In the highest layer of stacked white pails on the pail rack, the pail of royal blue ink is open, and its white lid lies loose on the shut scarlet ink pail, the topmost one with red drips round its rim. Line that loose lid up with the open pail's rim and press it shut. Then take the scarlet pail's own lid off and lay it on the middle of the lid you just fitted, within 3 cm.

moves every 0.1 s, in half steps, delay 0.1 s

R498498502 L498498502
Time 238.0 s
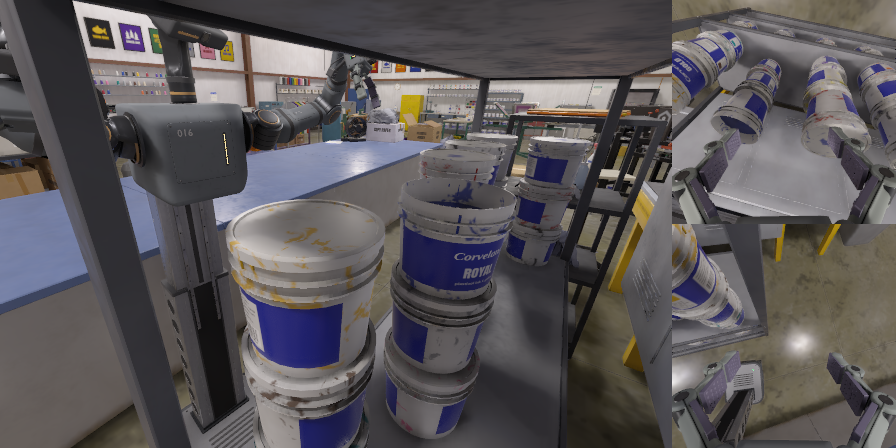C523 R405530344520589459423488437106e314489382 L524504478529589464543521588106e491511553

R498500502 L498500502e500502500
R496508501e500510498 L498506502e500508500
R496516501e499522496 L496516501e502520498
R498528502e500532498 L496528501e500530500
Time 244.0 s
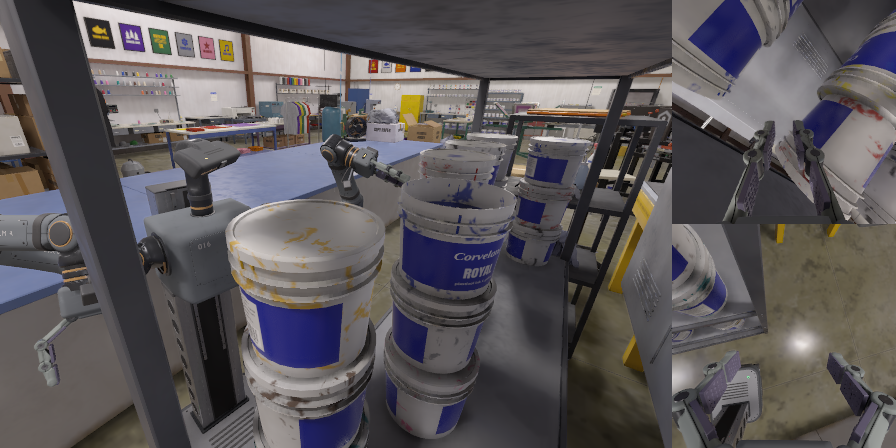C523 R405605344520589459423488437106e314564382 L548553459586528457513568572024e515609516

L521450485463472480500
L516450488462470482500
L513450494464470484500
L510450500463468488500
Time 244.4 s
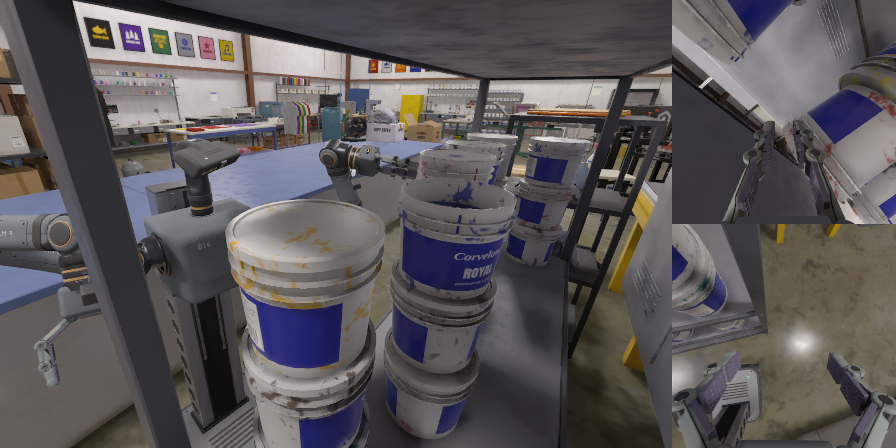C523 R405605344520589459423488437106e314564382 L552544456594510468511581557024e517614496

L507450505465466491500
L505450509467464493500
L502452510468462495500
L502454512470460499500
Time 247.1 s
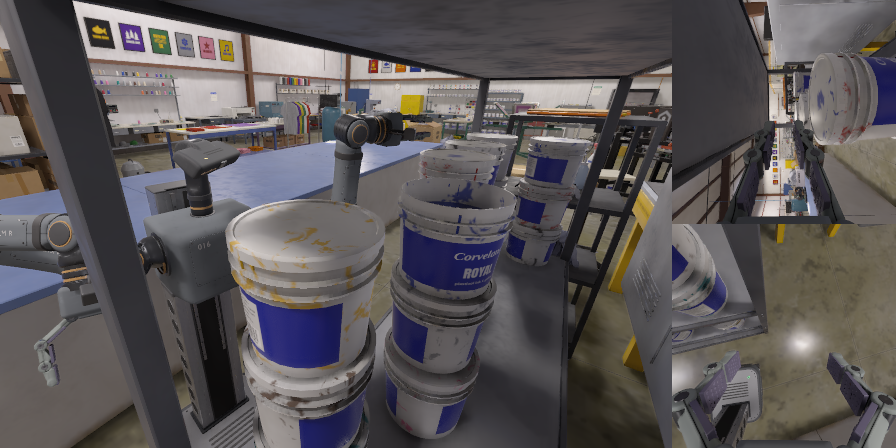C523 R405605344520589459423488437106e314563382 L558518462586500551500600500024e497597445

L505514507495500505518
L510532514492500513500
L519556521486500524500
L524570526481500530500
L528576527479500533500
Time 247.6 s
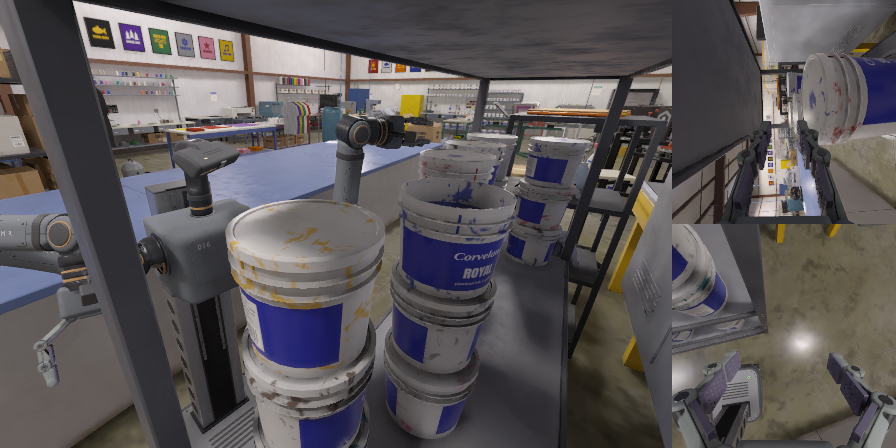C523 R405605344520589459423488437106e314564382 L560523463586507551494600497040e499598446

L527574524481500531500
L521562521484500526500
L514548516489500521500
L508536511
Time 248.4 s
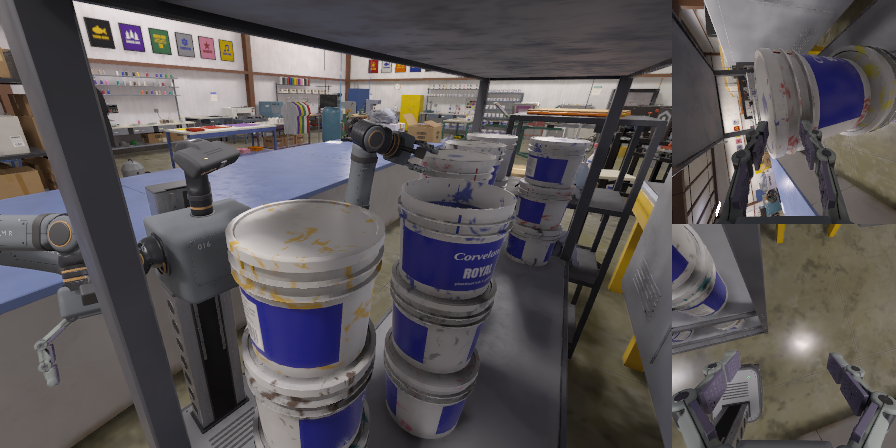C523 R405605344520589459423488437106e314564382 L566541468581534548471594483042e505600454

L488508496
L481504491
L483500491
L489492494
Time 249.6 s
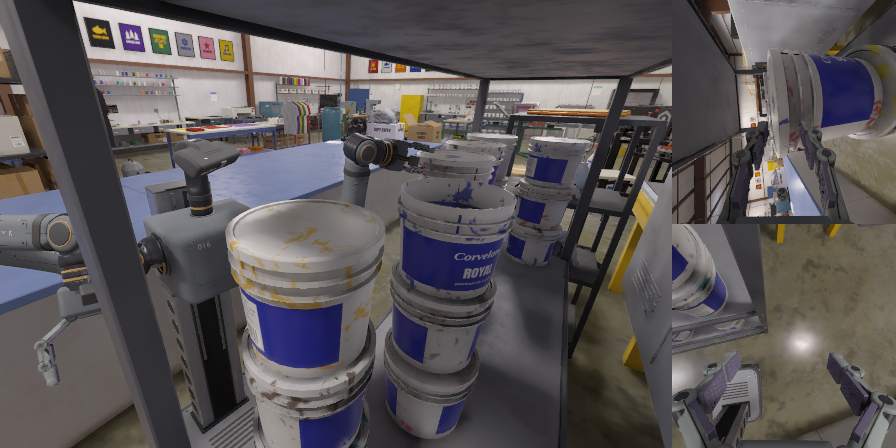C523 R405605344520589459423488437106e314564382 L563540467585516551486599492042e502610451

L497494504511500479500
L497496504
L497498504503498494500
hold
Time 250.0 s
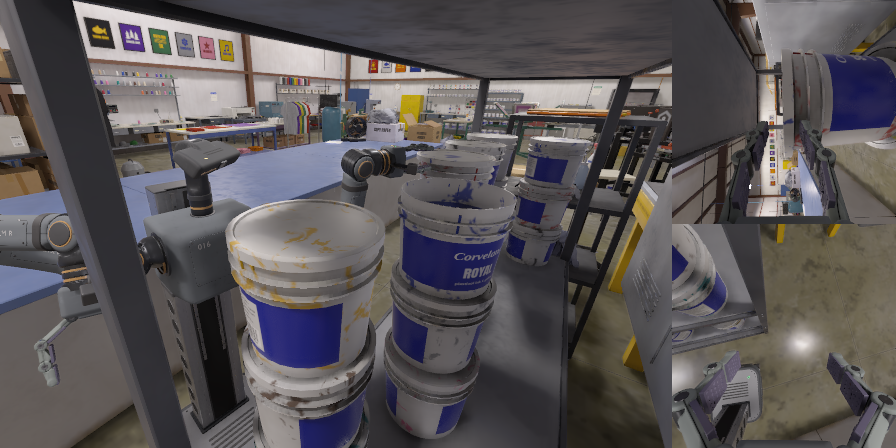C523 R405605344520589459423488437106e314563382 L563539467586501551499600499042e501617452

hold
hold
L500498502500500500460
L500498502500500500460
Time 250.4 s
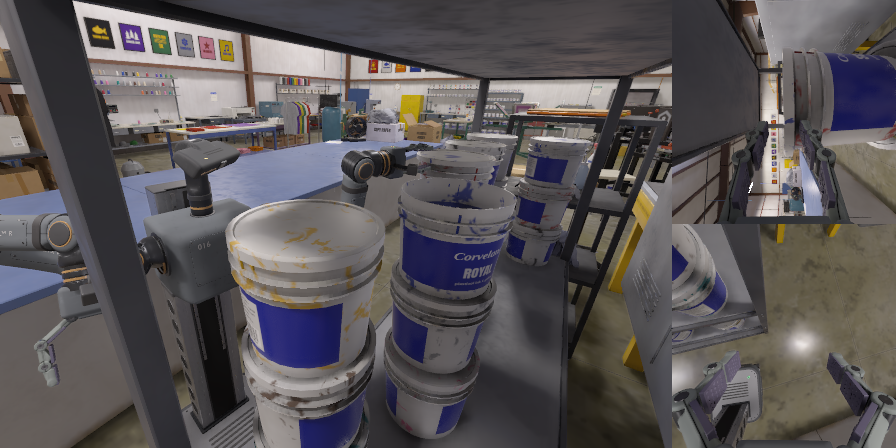C523 R405605344520589459423488437106e314564382 L563539467586500552500600500042e501618452

L499498504500500500460
L499500504500500500464
hold
hold
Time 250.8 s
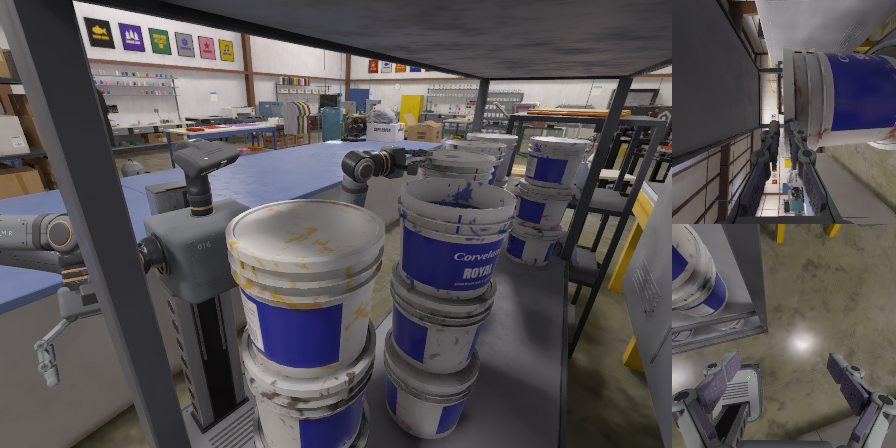C523 R405605344520589459423488437106e314564382 L563539467586500552500600500004e501618452

hold
hold
hold
hold
L498476502498502500500
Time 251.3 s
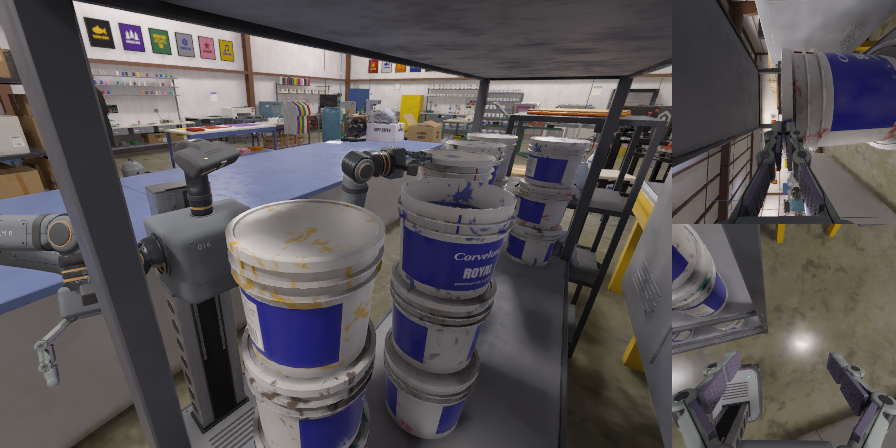C523 R405605344520589459423488437106e314564382 L563539467586500552500600500002e501618452

L497458495498504500500
L489456482500514500500
L477472464500524500500
L468488447500534500500
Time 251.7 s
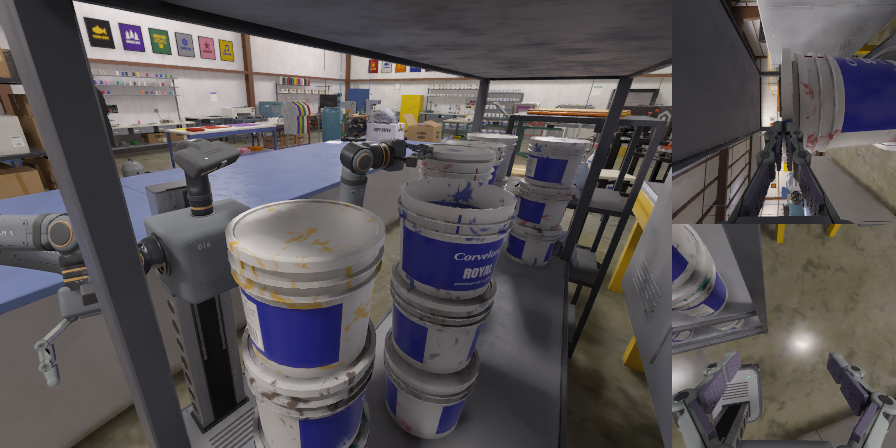C523 R405605344520589459423488437106e314563382 L562534465588500548500600500002e501613450

L462496433500540500500
L459500425500544500500
L457502423500548500500
L456502420500548500500
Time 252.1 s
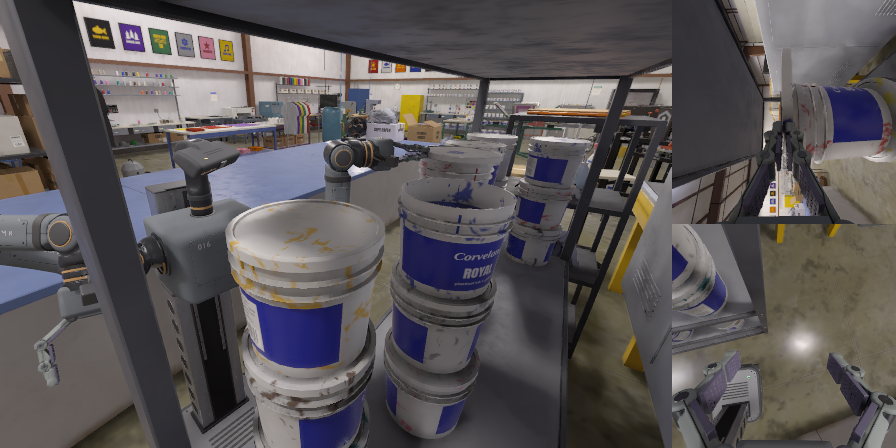C523 R405605344520589459423488437106e314563382 L556533453597500526500600500002e495613444

L455502422500548500500
L455502422500548500500
L455502422500548500500
L456504420500548500500
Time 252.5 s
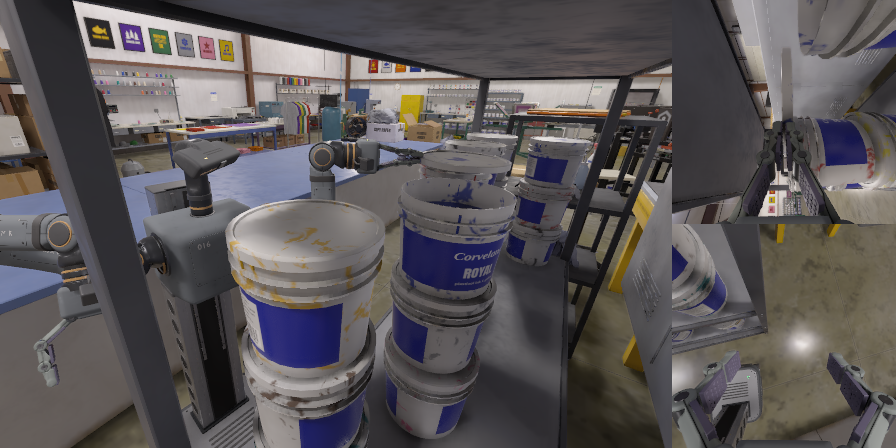C523 R405605344520589459423488437106e314563382 L548534439600500498500600500002e489614439

L456502420498550500500
L456504420500550500500
L455504422500550500500
L457504425500546500500
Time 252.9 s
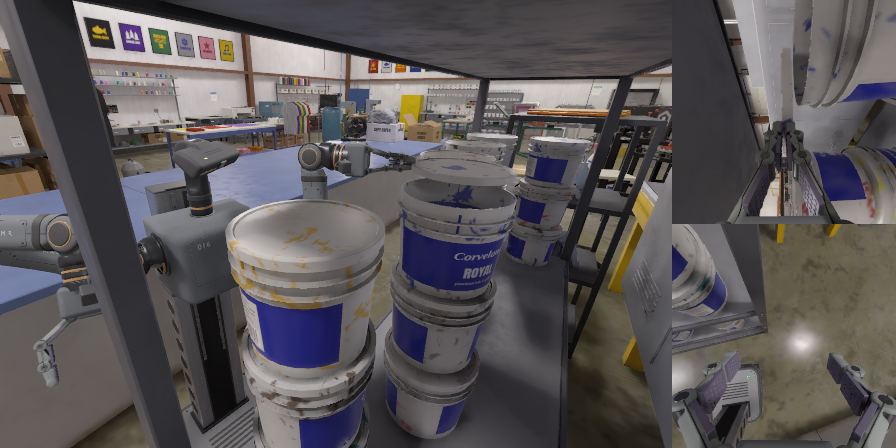C523 R405605344520589459423488437106e314563382 L541535424595500470500600500002e485615436

L458502431500544500500
L466502444500536500500
L474500460500528500500
L487500478
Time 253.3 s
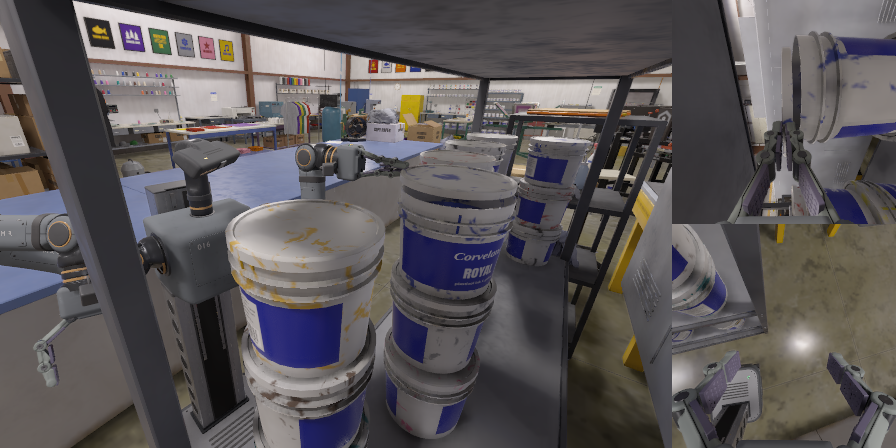C523 R405605344520589459423488437106e314563382 L534535413586500448500600500002e484615435

hold
hold
L499498504
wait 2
L499510504
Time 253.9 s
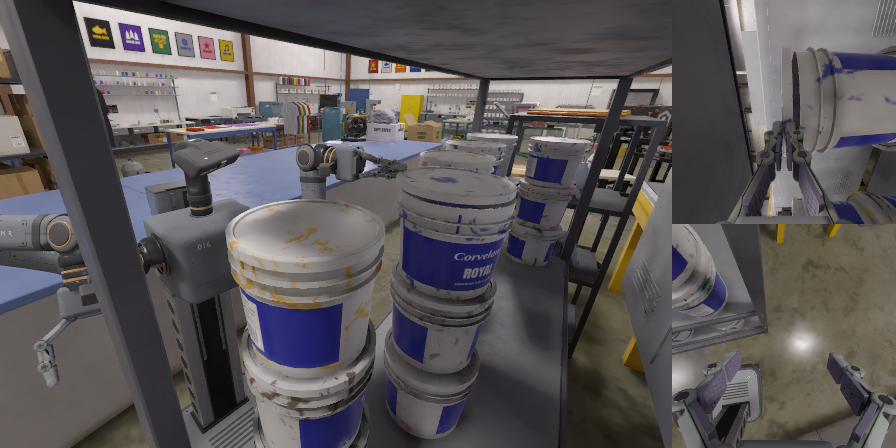C523 R405605344520589459423488437106e314563382 L533535410583500444500600501002e484615436

L499520504
L499528504
L499526506
L499518506
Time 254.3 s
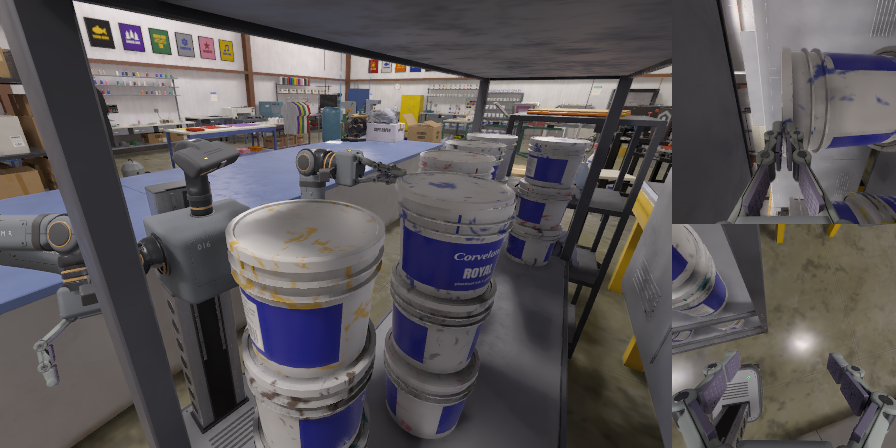C523 R405605344520589459423488437106e314563382 L533539410583500444500600500002e483618436

hold
hold
hold
L500498502500502502512
hold
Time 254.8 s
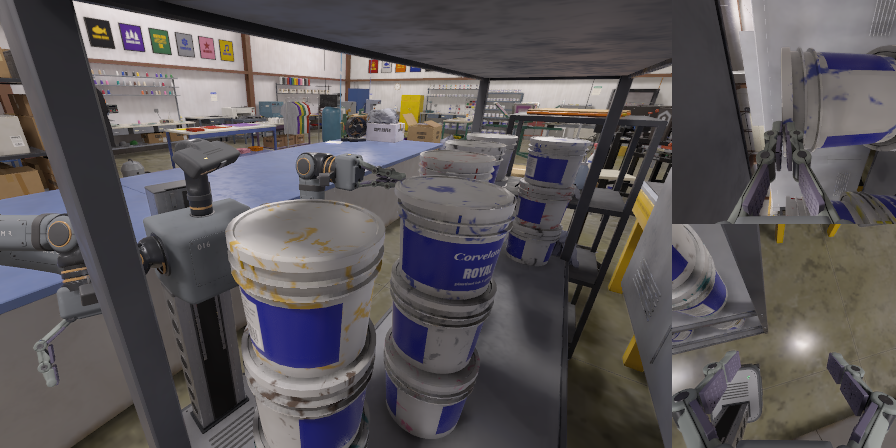C523 R405605344520589459423488437106e314563382 L533541411583500444500600500002e481621436

L499498504500500500500
hold
hold
hold
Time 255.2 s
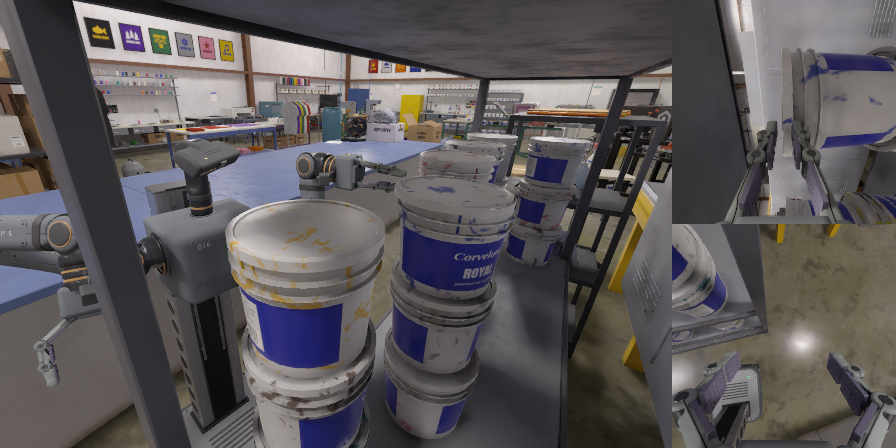C523 R405605344520589459423488437106e314563382 L533541411583500444500600500018e482621436

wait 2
L486500512
L475496520
L470484524
L475470520500500502482
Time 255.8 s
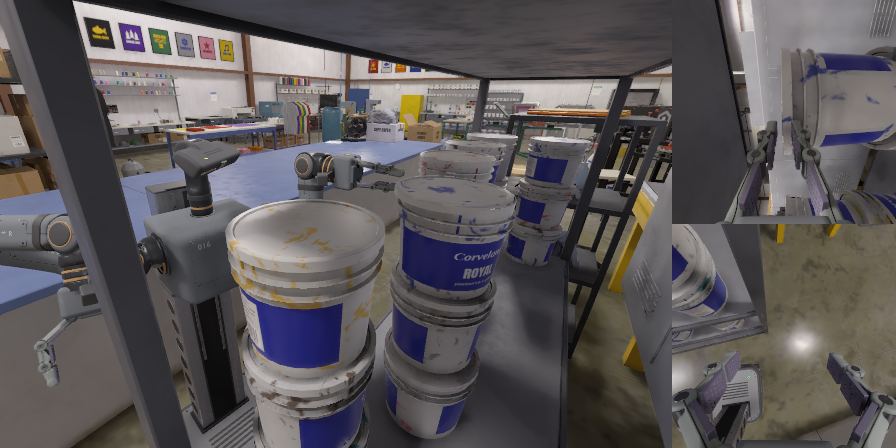C523 R405605344520589459423488437106e314563382 L531541412583500444500600500018e480621435

L486464512501500504500
L497464506505500509500
L504462503508500511500
L510460498512500516500
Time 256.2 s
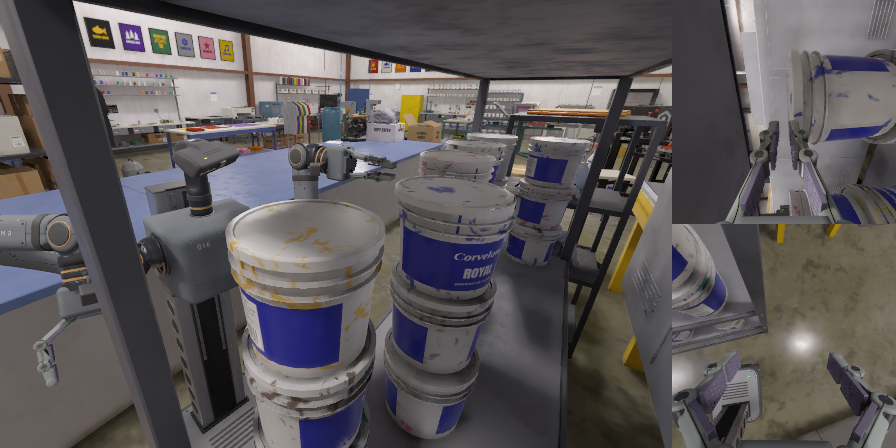C523 R405605344520589459423488437106e314563382 L528536414583502444498600501008e481614433

L540470476515500522500
L572486452518500527500
L597500434521500532500
L604506431521502532500
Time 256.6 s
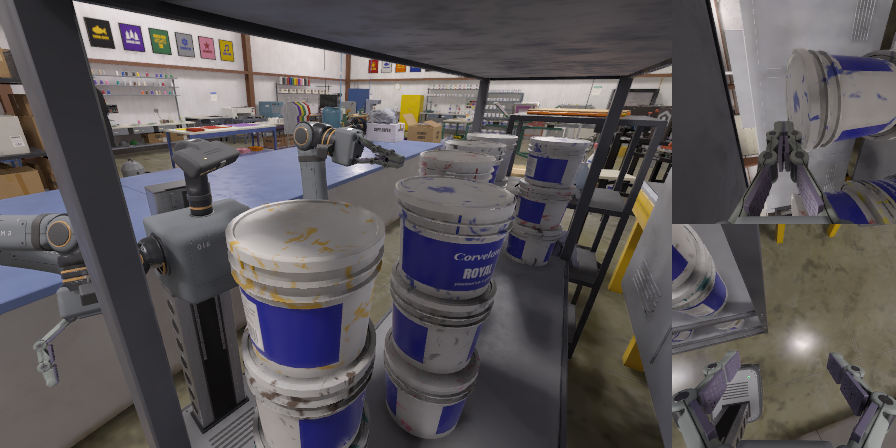C523 R405605344520589459423488437106e314564382 L533530409582517445486599510000e488601437

L590508441518502527500
L567510456513502520500
L540514474506500513500
L522518485503500507500
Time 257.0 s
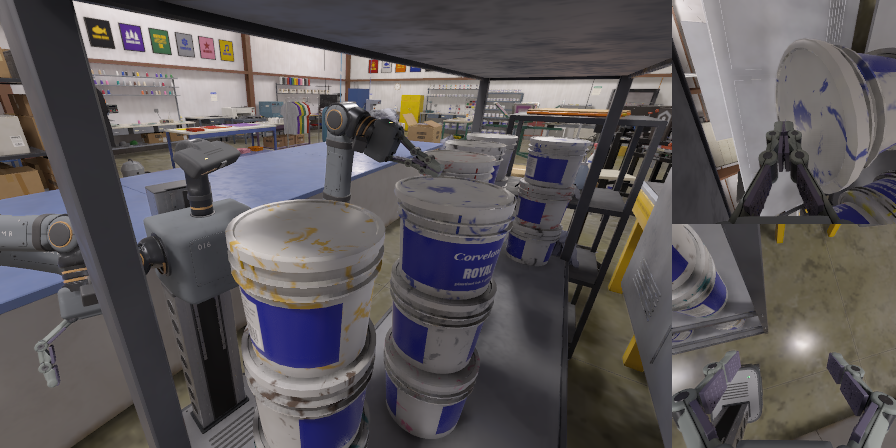C523 R405605343520589459423488437106e314564382 L550532398577538448469593521000e494589442

L509522493
L504524499
L506518501
L510510500
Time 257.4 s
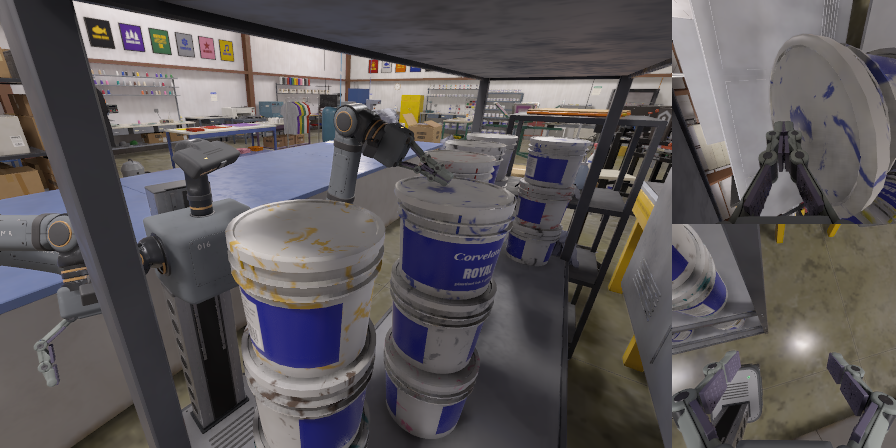C523 R405605344520589459423488437106e314564382 L553535396576541449466591522000e494590443

L514502498
L516502498
L514502498
hold
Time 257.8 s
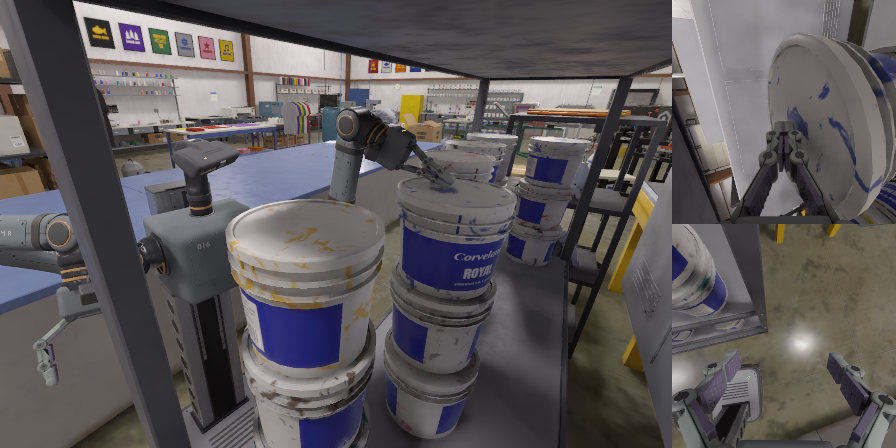C523 R405605344520589459423488437106e314564382 L554536396576540448467592522000e495591443

hold
hold
hold
L502506502
L504512503
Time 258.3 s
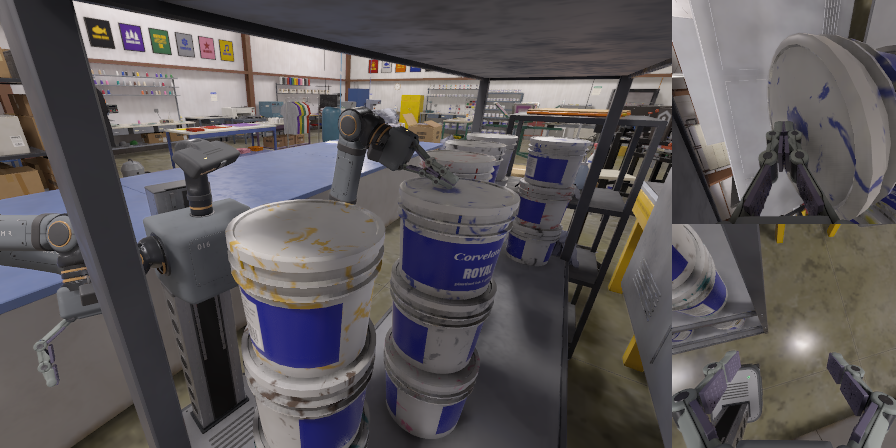C523 R405605344520589459423488437106e314563382 L555536395576540448467592522000e495590443

L504516503
L504520503
L506524501
L506528501
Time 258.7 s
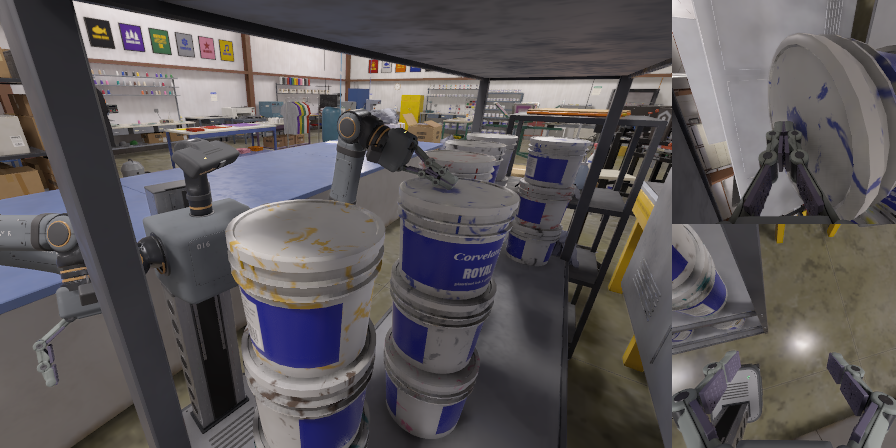C523 R405605344520589459423488437106e314563382 L555537395576538448468592521000e495592443

L506530501
L508534499
L508538499
L510542500
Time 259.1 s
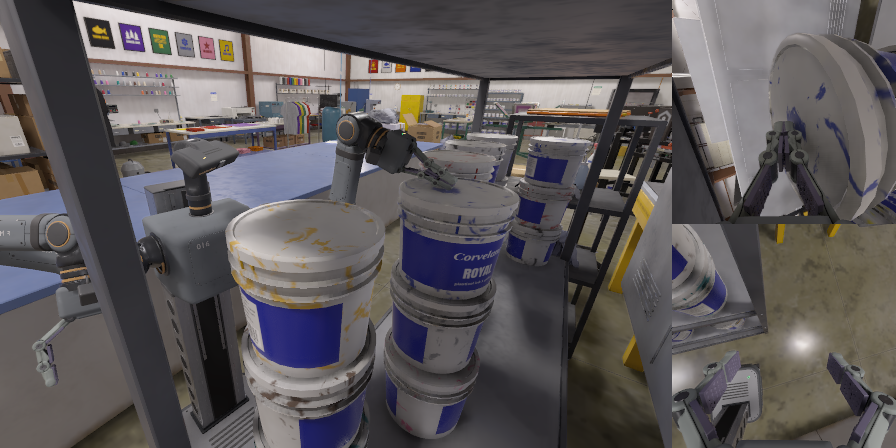C523 R404605344520589459423488437106e314563382 L555537396577536447470593520000e495594443

L510546500
L506502501500500502500
L506500501502500502500
hold
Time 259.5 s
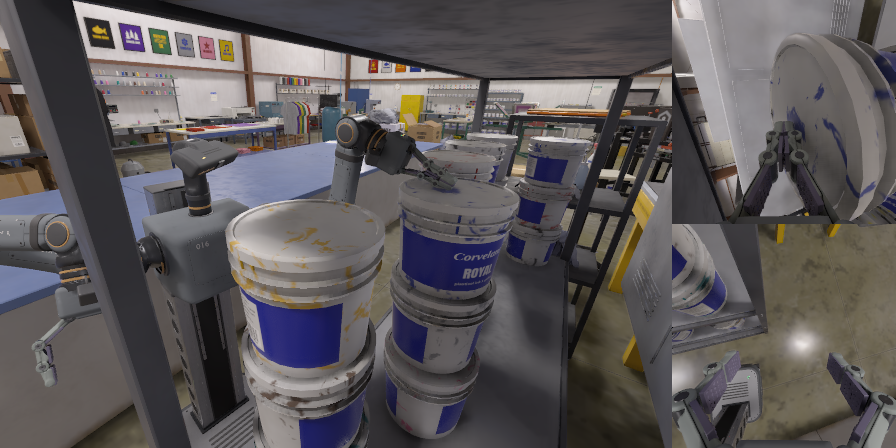C523 R404605344520589459423488437106e315563382 L555537396578534447471594519000e495595443

hold
hold
hold
L505490505
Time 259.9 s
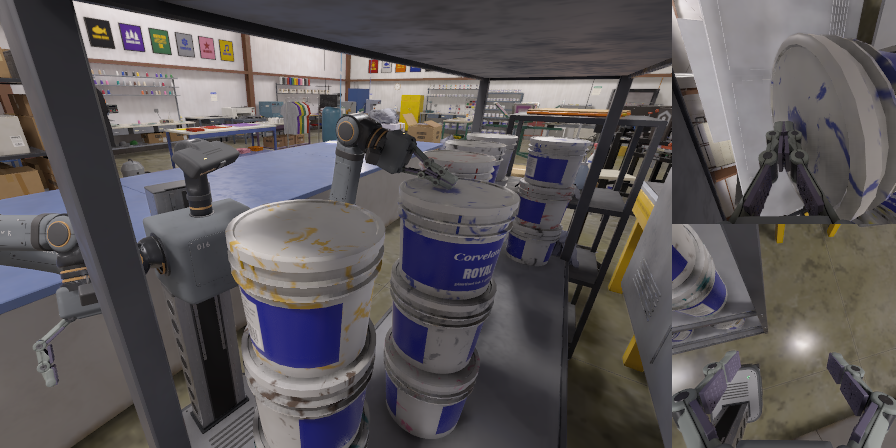C523 R405605344520589459423488437106e314563383 L555536395577535447471594519000e495594443

L503472505502500502524
L498450514500498500500
L490436525500494498500
L489444545499484494500
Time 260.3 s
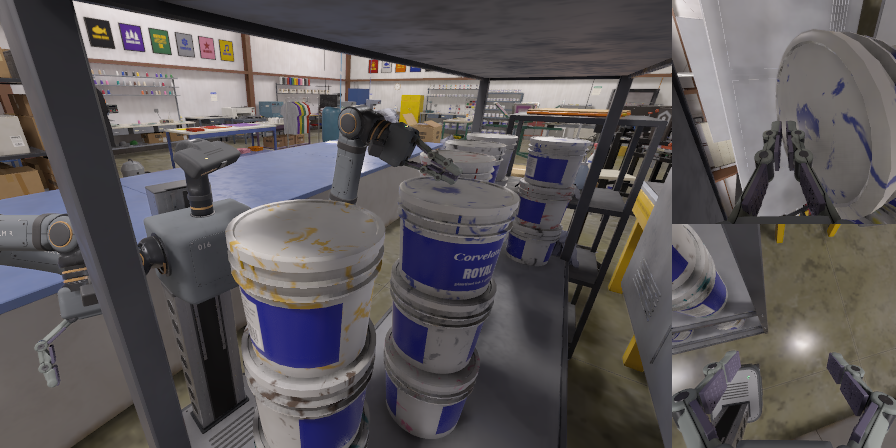C523 R405605343520589459423488437106e314563382 L555532396577536448470593520011e495589443

L497462562499474492500
L506482578498464488500
R502500502 L513492589500458486500
R502500502 L515494597500454486500
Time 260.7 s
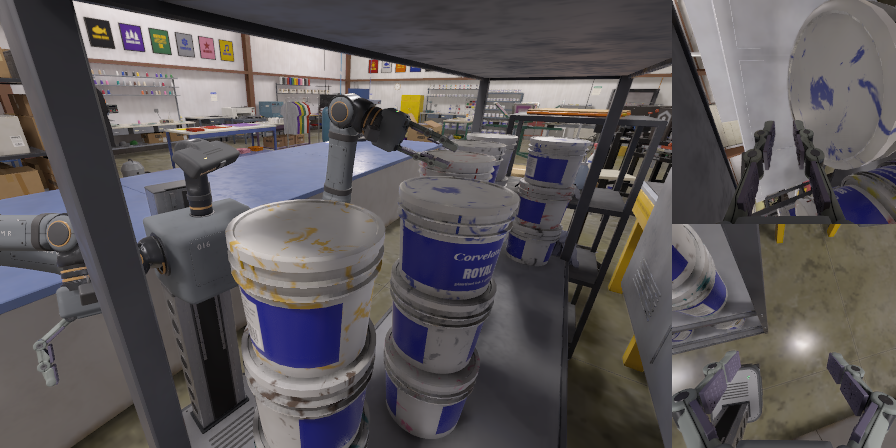C523 R405605344520589459423488437106e314564382 L555525406586531460472595515024e494585443

L513494601500454486500
L511492603500452484500
L509492602500452484500
L511492601500452484500
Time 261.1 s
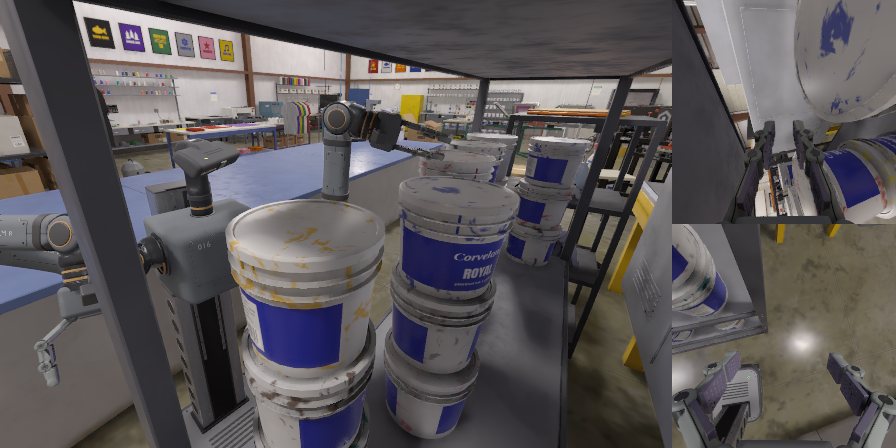C523 R405605344520589459423488437106e314563382 L557524423596523484478597508024e493590442

L511494601498452484500
L513494601500452484500
L511494603500452484500
L511492603500452486500
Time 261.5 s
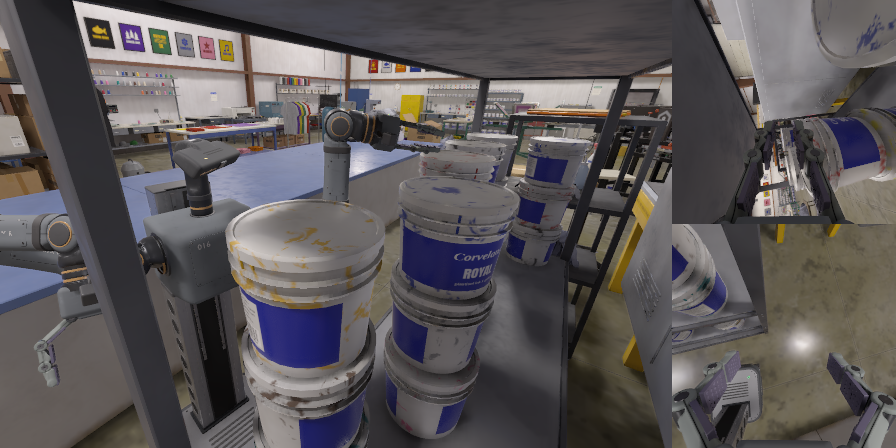C523 R405605344520589459423488437106e314563382 L558523439598514511485599503024e494594442

L509492602498452486500
L509492599498452486500
L508494592500456484500
L507496576500464488500
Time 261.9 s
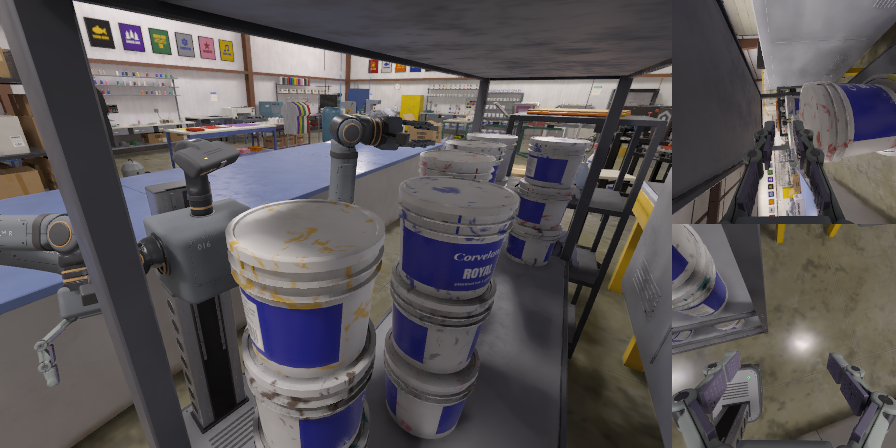C523 R405605344520589459423488437106e314563382 L560522456593506537493600499024e497598444

L503496557502472490500
L501496535
hold
hold
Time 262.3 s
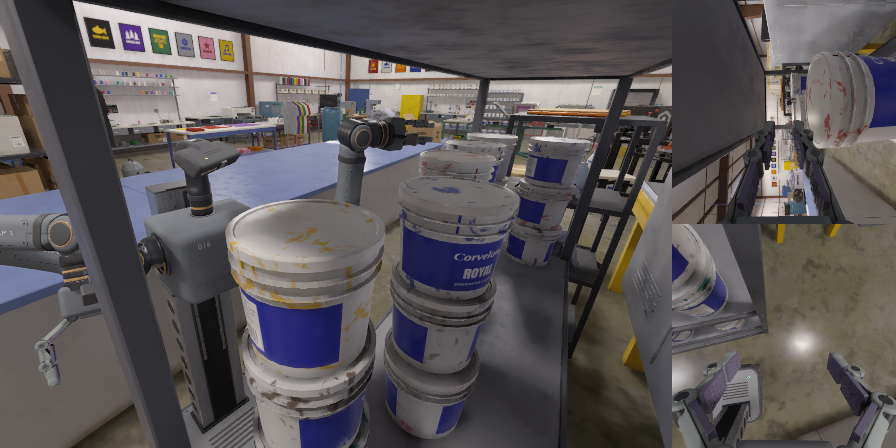C523 R405605344520589459423488437106e314563382 L561521465586501551499600500024e499600447

hold
hold
L501518504498500502527
L503538505497498504500
L503560507495498505500
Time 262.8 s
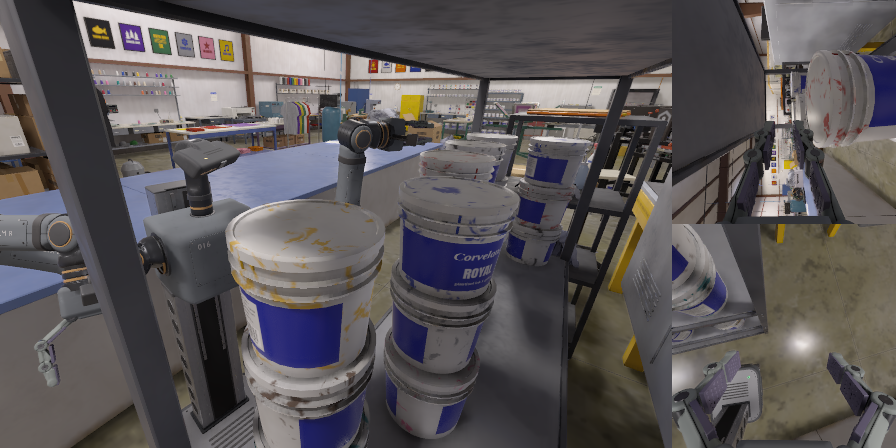C523 R405605344520589459423488437106e314563382 L561523465586502551499600499024e500600447

L505570507495498507500
L505566509
L505554509497500506500
L508538511497500504500
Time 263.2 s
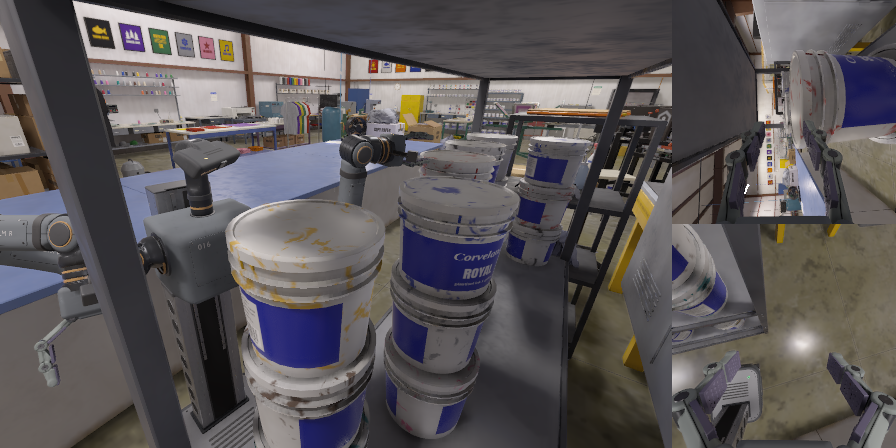C523 R405605344520589459423488437106e314563382 L562534465585505552495600497051e500609448

L512526512
L516514513
L516506513
L516502513
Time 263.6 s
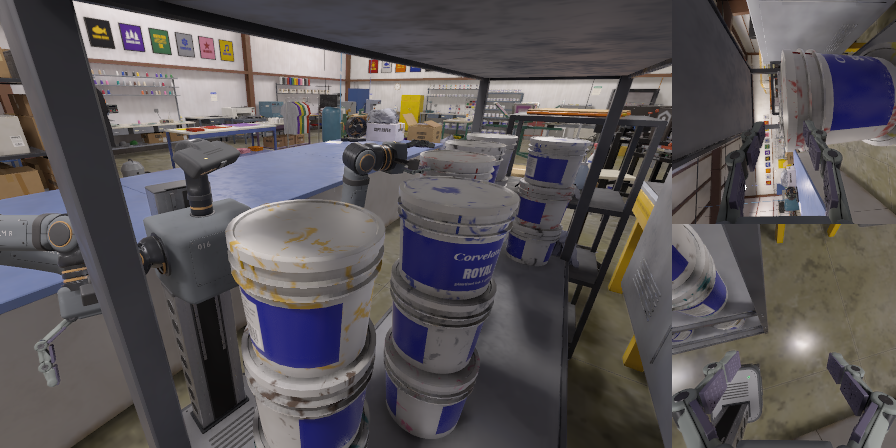C523 R405605344520589459423488437106e314563382 L564539467585507552494600496051e501613451

L512500512
L509498509
hold
hold
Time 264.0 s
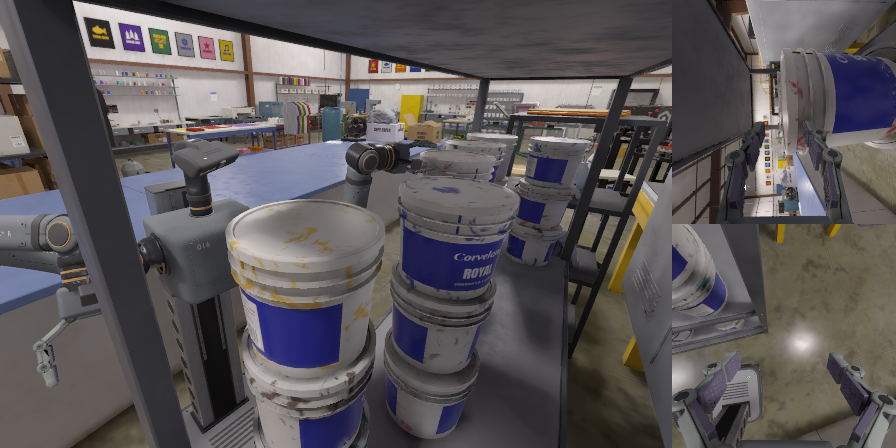C523 R405605343520589459423488437106e314563382 L565538468585507552494600496051e503613453

hold
hold
hold
L501500504
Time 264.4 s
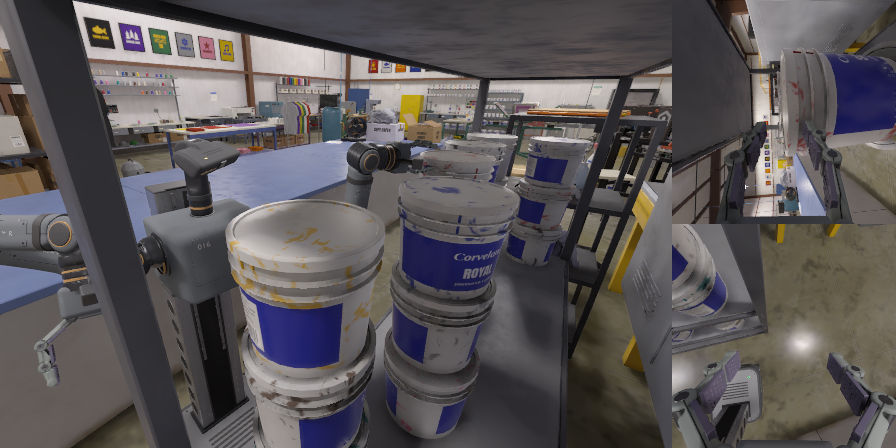C523 R405605344520589459423488437106e314563382 L566539468585507552494600496050e503613453

L501500504500500500460
L503500505500500500460
L503500505500500500460
L501498504500500500460
L499496504500500498466
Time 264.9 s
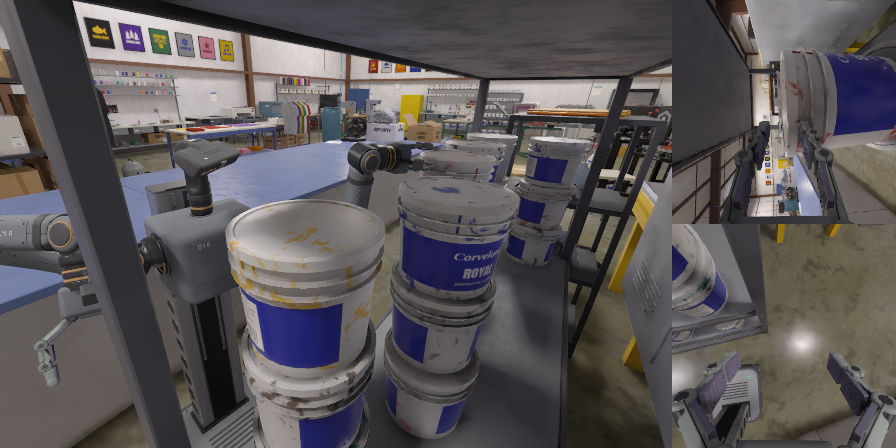C523 R405605344520589459423488437106e314563382 L566539468585508552494600496033e503613454

hold
hold
hold
hold
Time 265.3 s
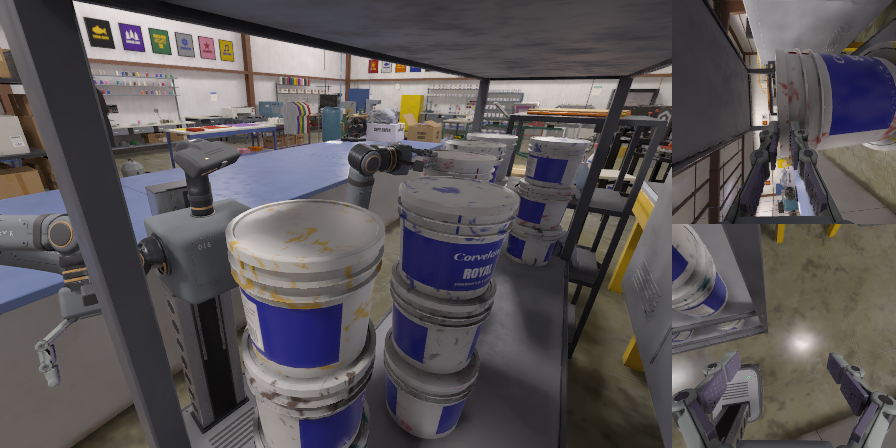C523 R405605344520589459423488437106e314563383 L567540468585508552493600496013e503613454

hold
L495490509503500494500
L494490513503500490500
L492490515506500489500
L494488515506500489500
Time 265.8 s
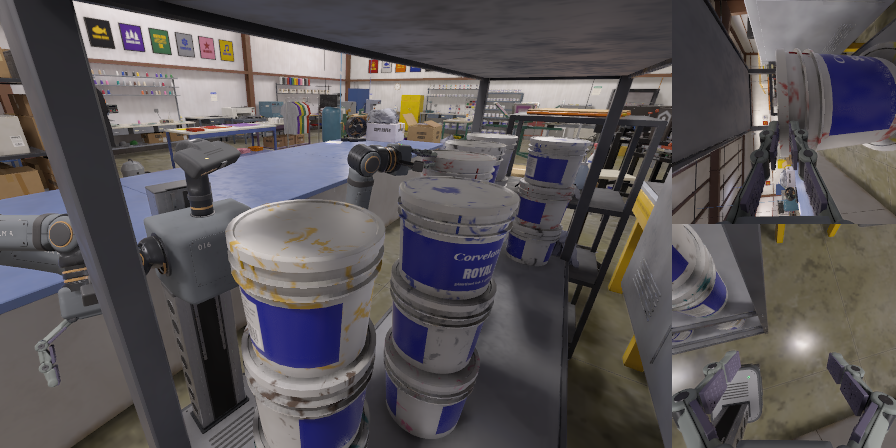C523 R405605343520589459423488437106e314563382 L566540468585507551494600496012e503614454

L497488510
L500486502
L503486494
L505486493
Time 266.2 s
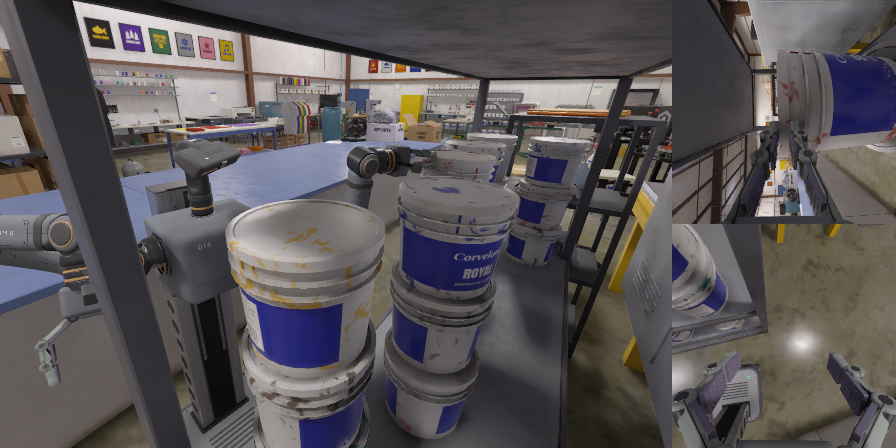C523 R405605344520589459423488437106e314563382 L566540469586505551496600497012e503615454

L500488498
L495488507
hold
hold
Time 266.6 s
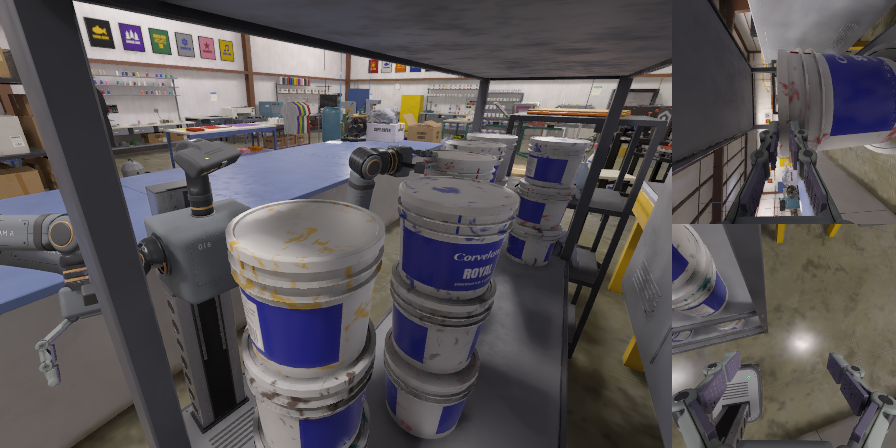C523 R405605344520589459423488437106e314563382 L567540468585505552496600497012e503615454

hold
hold
hold
L495486505
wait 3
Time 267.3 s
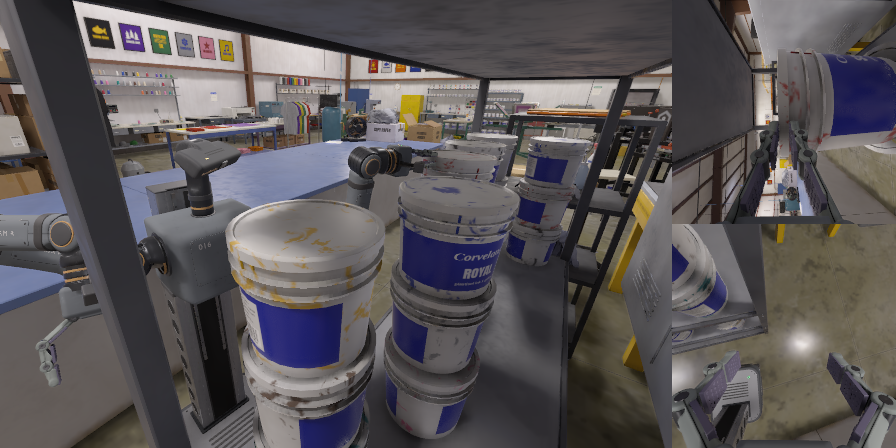C523 R406605344520589459423488437106e314563382 L567540468585505552496600497012e503615454

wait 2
L495486503
hold
L493486503
hold
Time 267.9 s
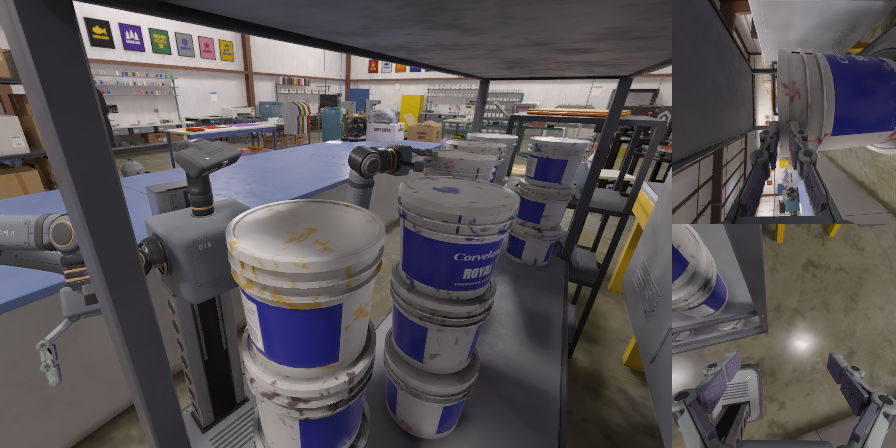C523 R406605344520589459423488437106e314563382 L567539468585505552496600497012e503615454

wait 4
L491488505
L491488509
L488488510
hold
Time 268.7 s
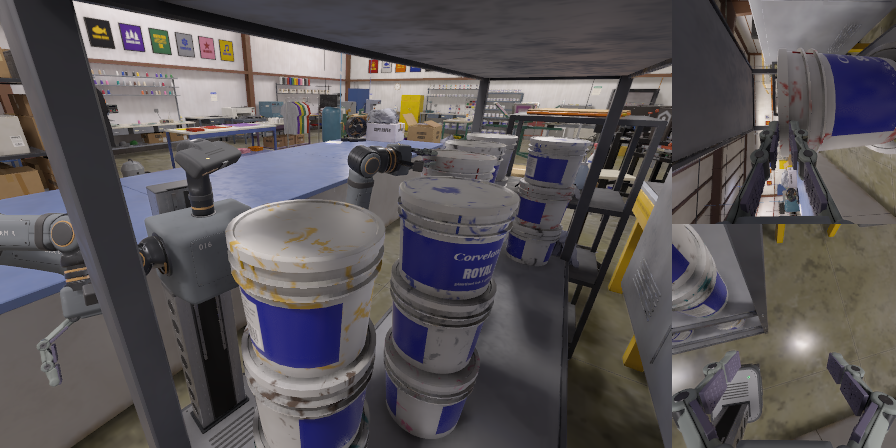C523 R406605344519589459423488437106e314564382 L567539469586505551496600497012e504615454

L493486503
L496486497
L499486492
L500488490
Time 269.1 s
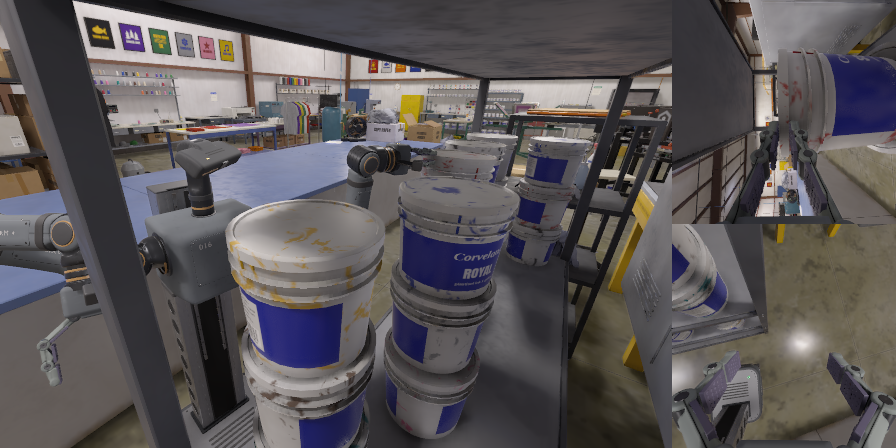C523 R406605344519589459423488437106e314564382 L567539469586505551496600497012e504614454

L497488495
L491488503
hold
L491488505
